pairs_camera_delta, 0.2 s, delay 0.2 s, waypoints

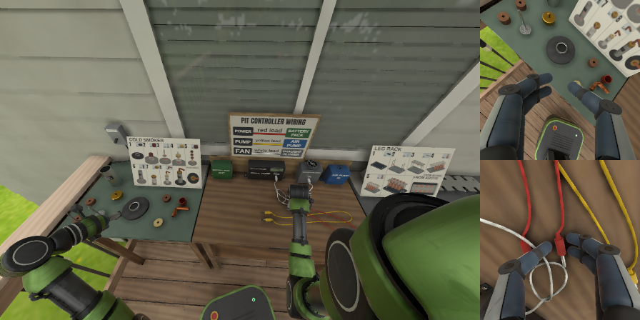R 284 248 884, 1 69 72, -46 64 -61, 22, tips 0 -21 146, 12 18 147, -12 19 146. L -491 230 603, -25 19 95, 81 -49 31, 23, tips 0 20 145, 12 -20 147, -12 -20 147. Base. Head -17 46. Camera 824, 0 -70 -72

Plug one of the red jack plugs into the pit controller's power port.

R: position x=-2 y=-1 z=+1 rotation rx=-0.3 ry=-4.3 rz=-4.2 grip=-15 thumb thumb_x=+0 thumb_y=+10 thumb_z=-3 index index_x=+0 index_y=-6 index_z=-2 middle middle_x=+0 middle_y=-6 middle_z=-2 | L: position x=+0 y=-1 z=+0 rotation rx=-0.3 ry=-0.3 rz=+0.3 grip=+1 thumb thumb_x=+0 thumb_y=+0 thumb_z=+0 index index_x=+0 index_y=+0 index_z=+0 middle middle_x=+0 middle_y=+0 middle_z=+0
